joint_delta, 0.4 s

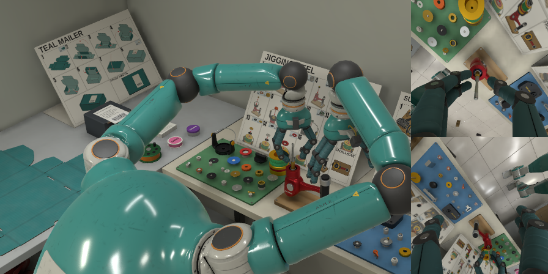R joints 133 67 -69 99 113 -106 -89, 482 -156 254, 1 0 -100, -90 43 0, 126, tips 0 -75 146, 12 74 147, -12 74 147. L joints 123 49 -73 82 -80 98 23, 567 81 146, 0 0 -100, 79 -61 0, 27, tips 0 23 145, 12 -22 146, -12 -21 147. Torso joints 356. Base. Camera -537 -1011 1153, 51 69 -52, 77 -63 -8

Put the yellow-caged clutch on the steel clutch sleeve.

R500499500499500500500500 L539537528494530559442502t500501500i500499500m500499500 B500500500
